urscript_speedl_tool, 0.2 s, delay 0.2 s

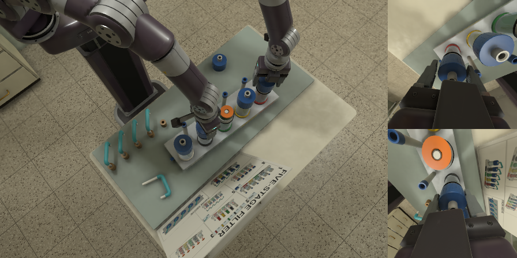R 3 843 294, 0 100 -1, 53 -1 -85, 59. L 217 843 459, 0 100 0, -100 0 5, 70. Base. Camera 1854, -4 95 32, 100 4 0

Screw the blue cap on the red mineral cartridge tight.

speedl(in_tool([0.000, 0.000, 0.002, 0.00, 0.00, 1.99]), a=5) # right
rq_move(123) # right
speedl(in_tool([0.003, 0.002, -0.001, -0.01, 0.00, -2.01]), a=5) # left
rq_move(65) # left
set_base([0.000, 0.000, 0.00])
